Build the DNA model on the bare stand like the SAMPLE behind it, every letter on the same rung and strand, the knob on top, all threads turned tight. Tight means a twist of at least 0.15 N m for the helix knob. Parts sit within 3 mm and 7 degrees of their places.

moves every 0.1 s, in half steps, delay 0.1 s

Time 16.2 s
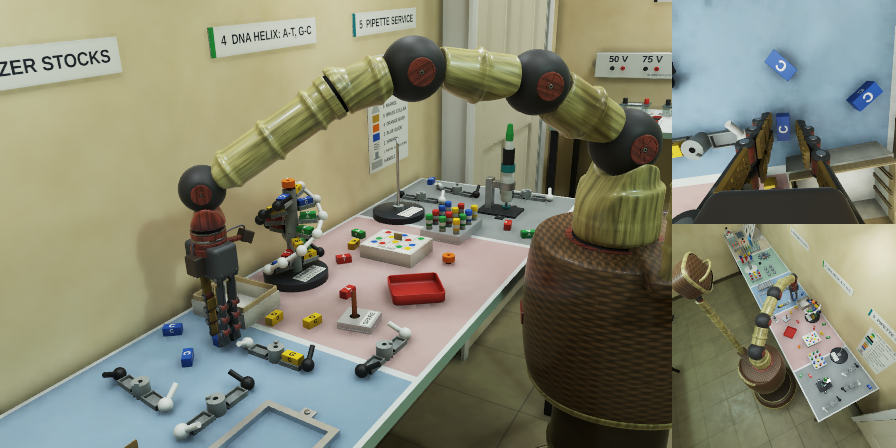C521 R437644498500600500425500566031e532529513

hold
hold
R504494502
hold
R504494502
hold
hold
R503496500500500500481
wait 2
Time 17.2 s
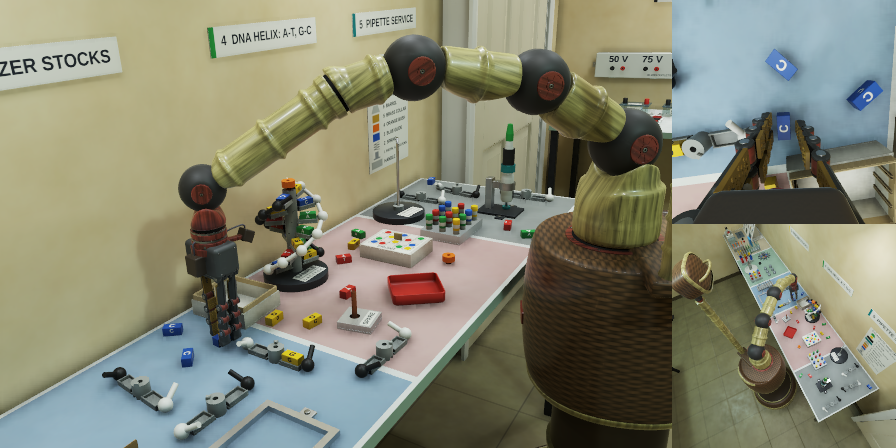C521 R437643498500600500425500566031e532528513

hold
hold
hold
hold
hold
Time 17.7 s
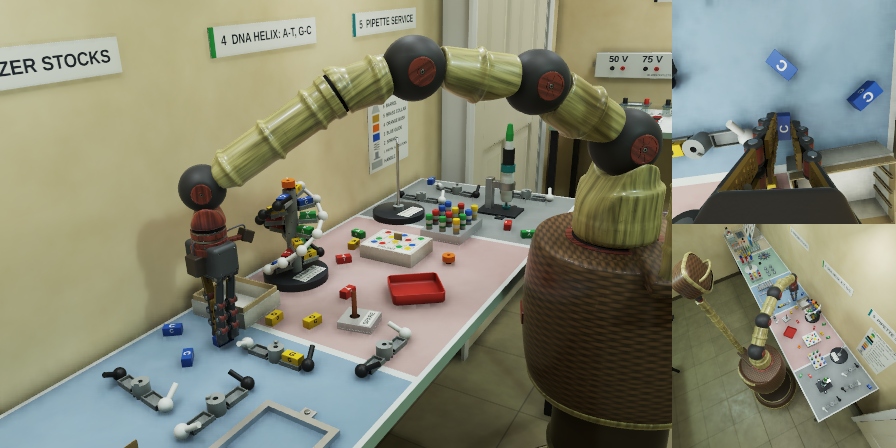C521 R437643498500600500425500566017e532528513

R504488502500500500494
R504472502500498500500
R507454499500480500500
R516440495500452500500
R528440487500426500500
R539446481500412500500
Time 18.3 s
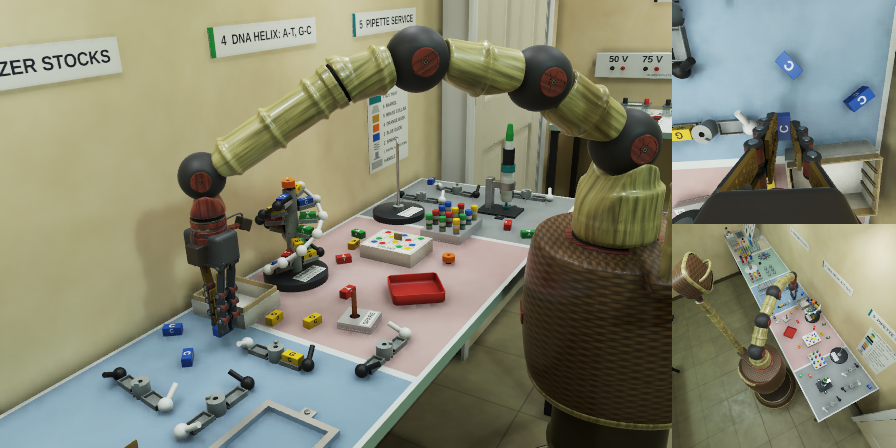C521 R438636497500600500416500554017e534523513

R545458476500404500500
R545464476500402500500
R547470475500400500500
R549478475499402498500
R548494474499404498500
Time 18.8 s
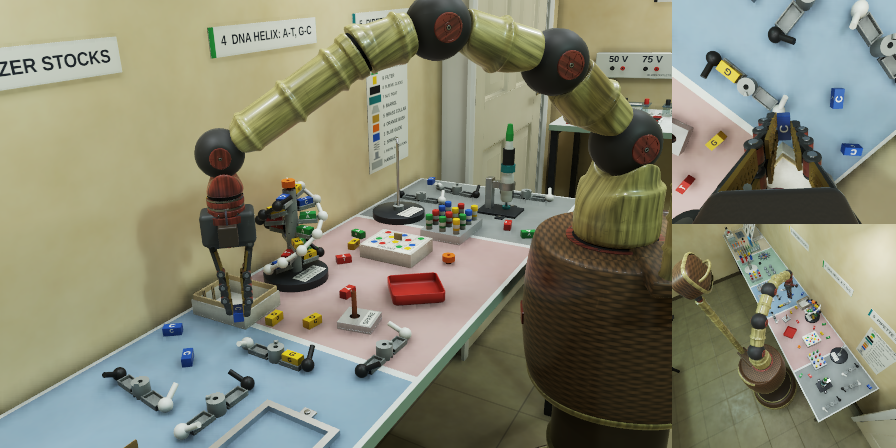C521 R449626491499600500405499468017e544509510

R542522479502410499500
R528536487500428500500
R513536494500450500500
R506522501500472500500
R504508502500488500500
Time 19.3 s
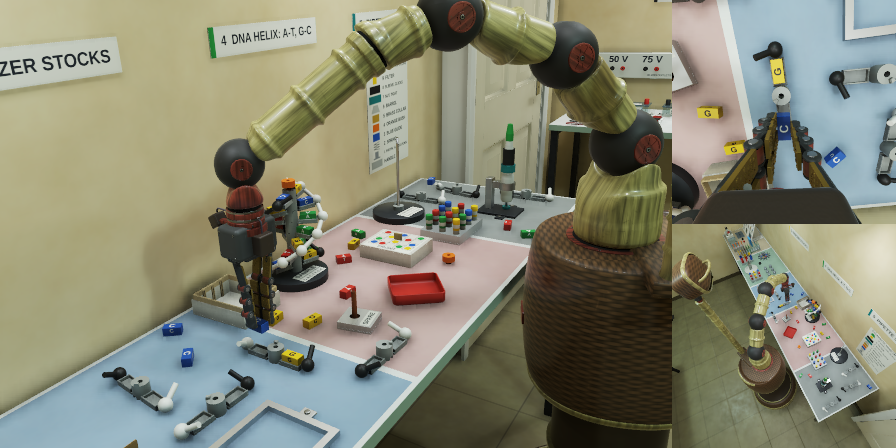C521 R456632487500600500439500420017e545509508

hold
hold
hold
R500510500
R500524500500500503500
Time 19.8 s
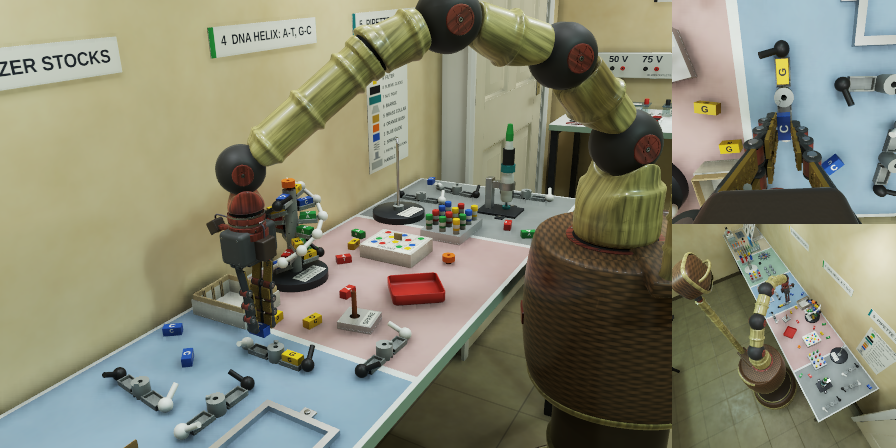C521 R456633487500600500444500417017e545510508

R502534499
R503530500
R503522500
R503514503
R501506502
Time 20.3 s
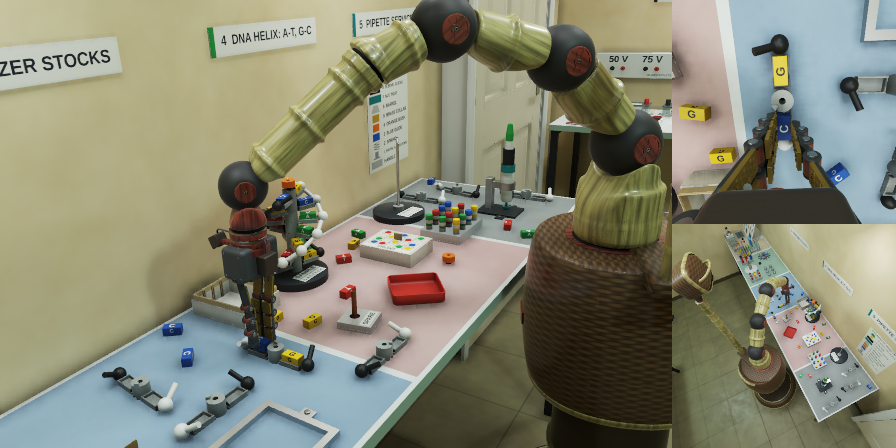C521 R456640486499600500444500417017e543513507

R503504503
R503502500
hold
hold
hold
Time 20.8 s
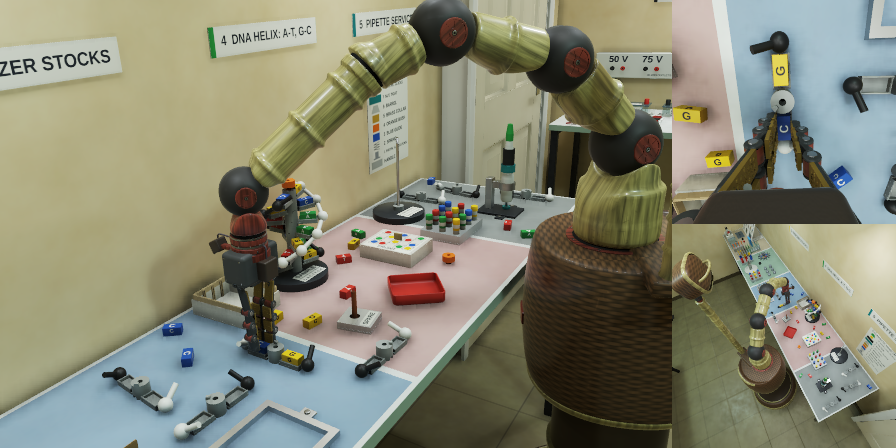C521 R456642487499600500444500417017e542514507

R503496503500500500526
hold
hold
R503496500
hold
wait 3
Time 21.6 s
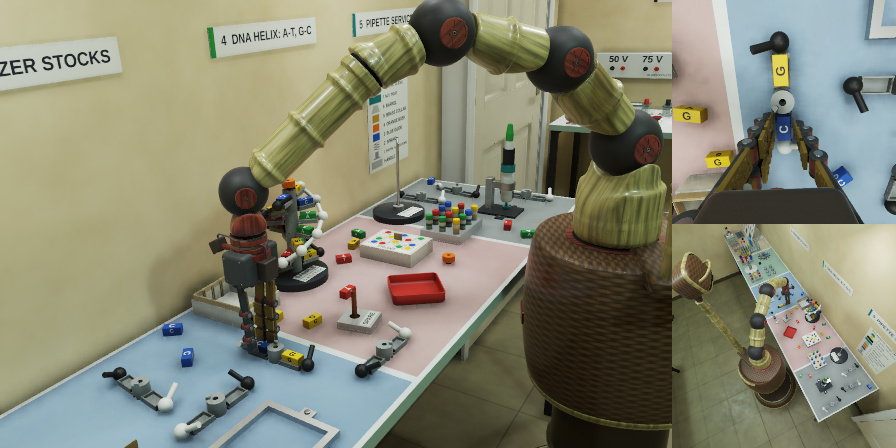C521 R456642486499600500444500417036e542514507

hold
hold
R503488500
R506472501
R513454494509500511500
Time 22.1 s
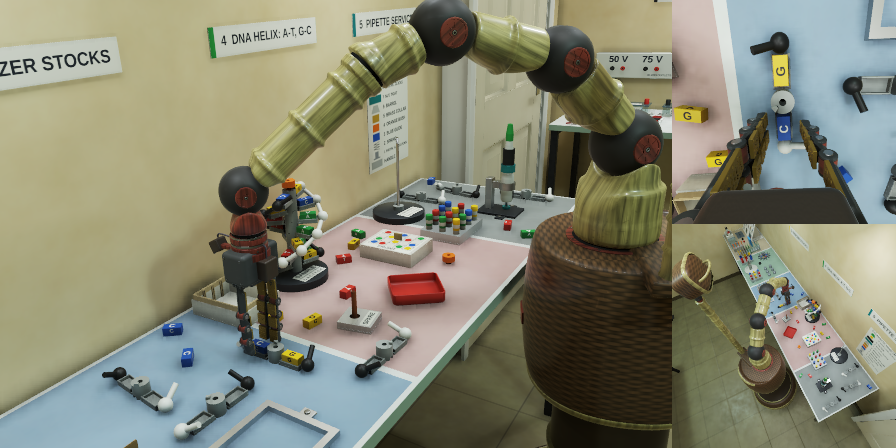C521 R456641486499600500444500417043e543513507

R527438486522500531500
R539440478532500546500
R539454476536500553500
R535478479536500551500
R522498482530500543500
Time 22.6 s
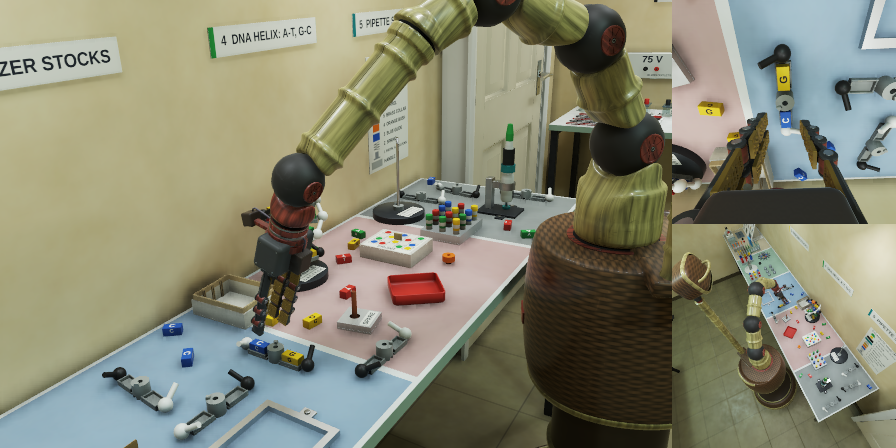C521 R464630482466591524444500417043e561498498

R512514490521500532500
R506516498512500518500
hold
hold
hold
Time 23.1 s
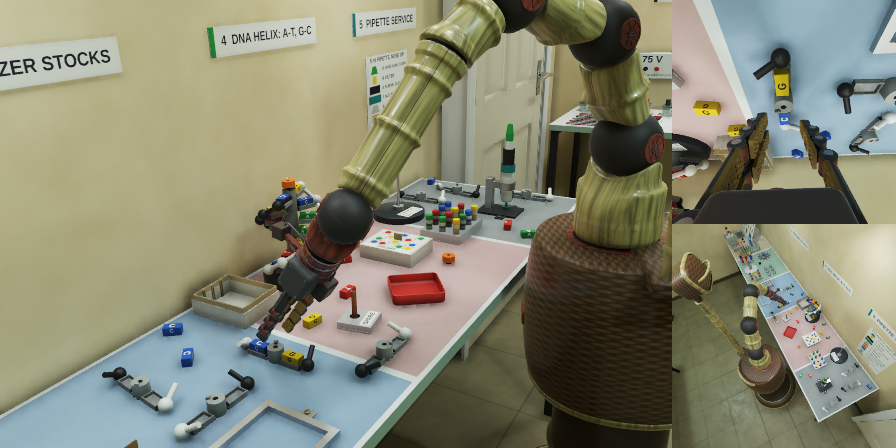C521 R465632480453582532444500417043e565501493

hold
R504512499
R504530499498498501500
R504542499
R503538500
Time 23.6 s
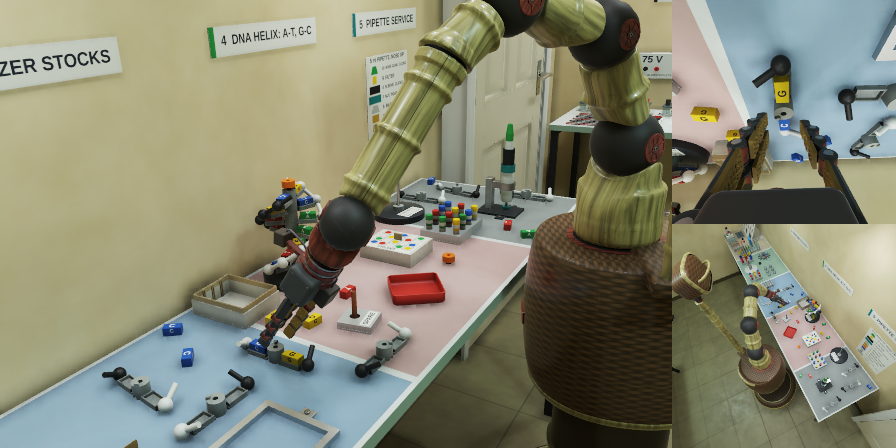C521 R465636480452582532445500417043e564503493

R503528500
R503516500
R501504502
R503500503
hold
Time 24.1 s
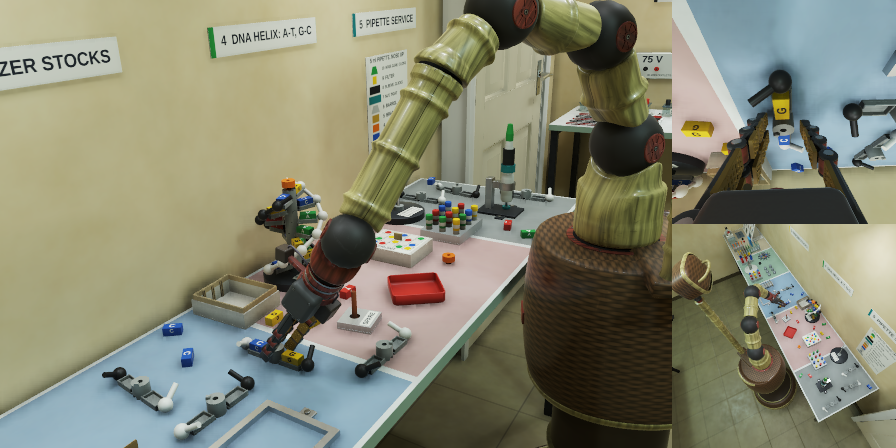C521 R465642480452582531445500417043e562507491

hold
R503496500
R503496500501500502477
hold
R503496500500500500500
hold
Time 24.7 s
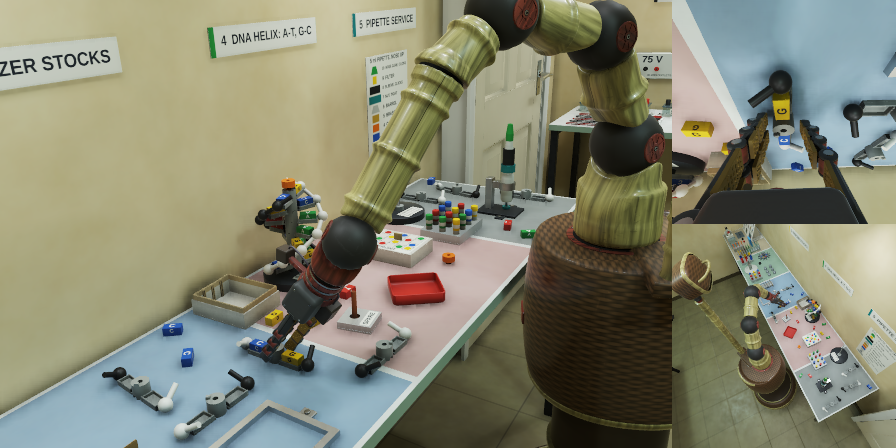C521 R466642480452582532445500417043e562507491

R503496503
hold
hold
hold
hold
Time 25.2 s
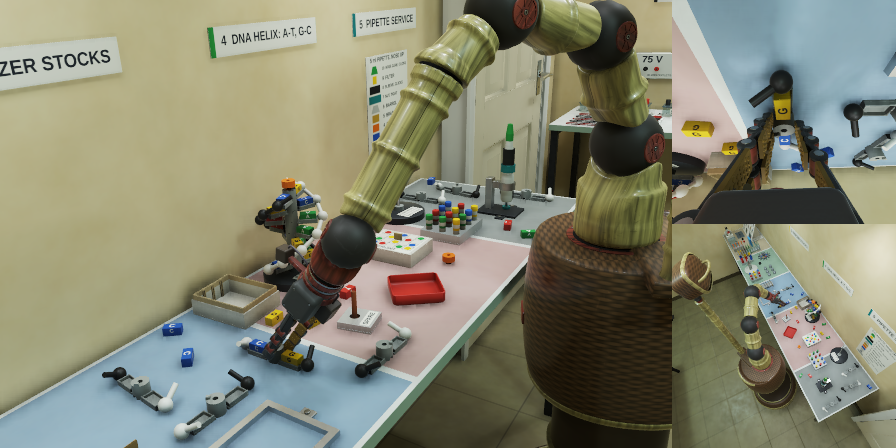C521 R466642480452582532445500417028e562507491

hold
R503488500500500500490
R503474500
R504448505500508500500
R509418511500520500500
R523404528500536500500
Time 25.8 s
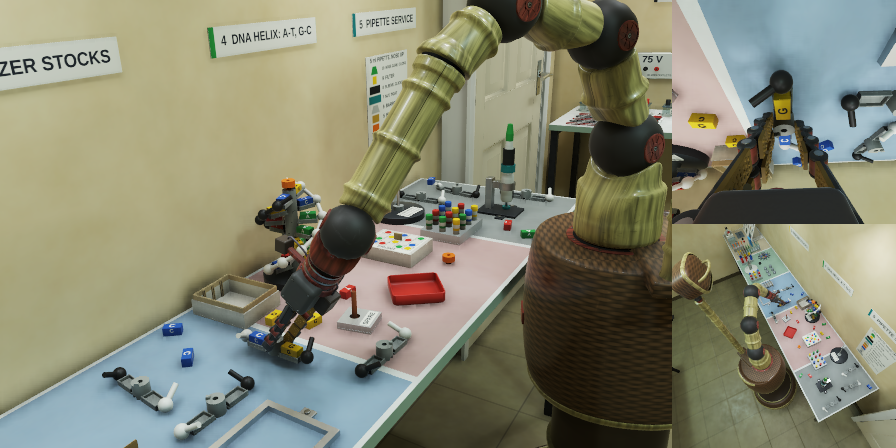C521 R466634481454582534440500420028e564502492

R544410557500548500500
R561426584500558500500
R568436597500564500500
R571442597502568499500
R573448596502572499500
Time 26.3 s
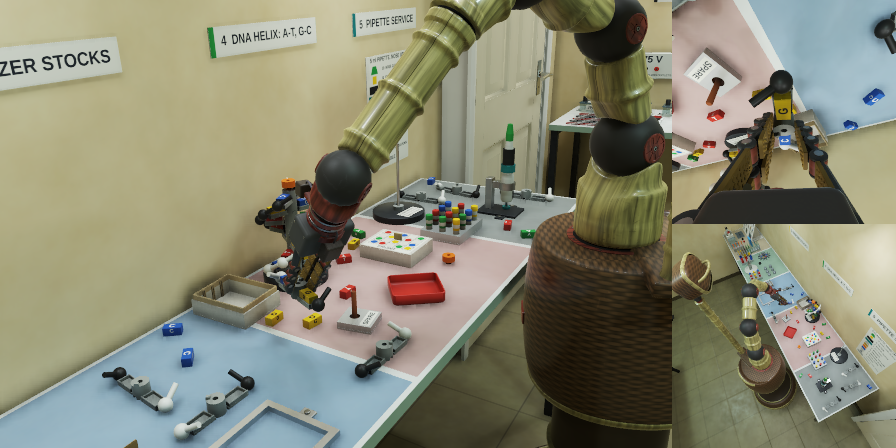C521 R478617497471582549413499451028e570493498

R571452594502576499500
R570454595502578499500
R570454592500580497500
R569454591499580498500
R566454588500582500500
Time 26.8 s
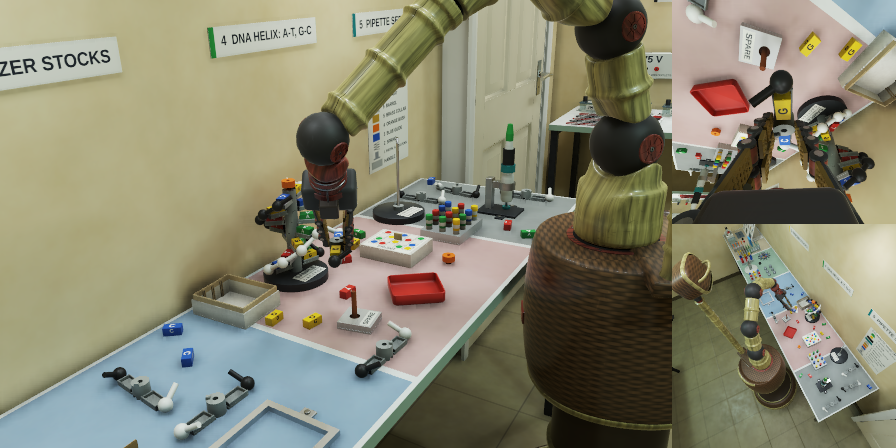C521 R494607519507582556401499513028e571488507

R568456587502584499500
R567456585502584499500
R565458583500586497500
R563458583502586499500
R561460584500586497500
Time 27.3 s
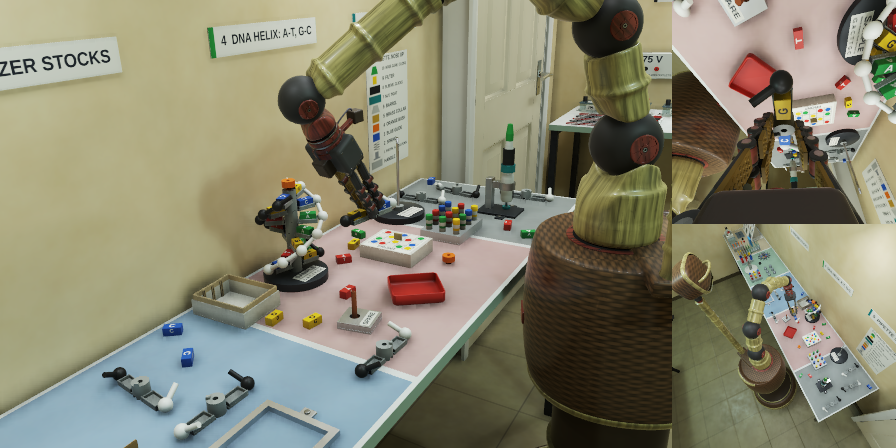C521 R511596542545582534440500580028e571484525

R558460587502586499500
R554462588500586500500
R549466589500584500500
R545468590499584498500
R542470592500584497500
